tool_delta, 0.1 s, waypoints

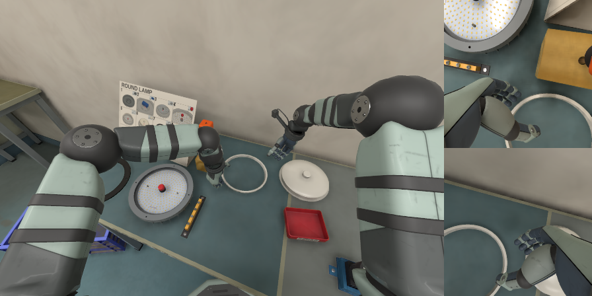R 199 510 441, -61 75 -27, 58 65 49, 56, tips 12 5 105, 18 74 106, 3 74 106, -11 74 102. L 5 548 382, 54 66 52, 52 -75 41, 56, tips 13 -5 104, 17 -73 105, 4 -74 105, -10 -74 102. Base. Camera 1455, 0 73 68, 100 0 0

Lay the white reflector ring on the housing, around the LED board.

R526505514509511521499t500500500i500500500m500499500r500500500 L500501500500500500501t499501500i500500500m500501500r500500500 B500500500
